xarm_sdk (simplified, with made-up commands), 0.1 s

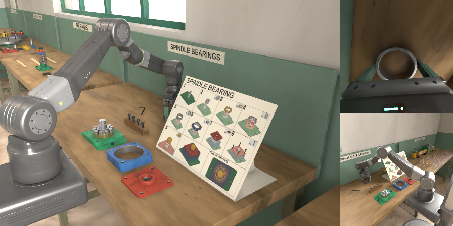R 725 218 18, 0 0 -100, -91 -42 0, 110. Base. Camera -71 -929 576, 52 77 -37, 83 -56 -2
arm.set_servo_cartesian([724.6, 217.6, 18.5, -180.0, 0.2, -65.2])
arm.set_gripper_position(847)
base.move(0.0, 0.0, 0.0)

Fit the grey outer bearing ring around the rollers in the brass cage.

arm.set_servo_cartesian([724.4, 217.5, 18.4, -180.0, 0.2, -65.6])
arm.set_gripper_position(538)
base.move(0.0, -0.1, 0.0)
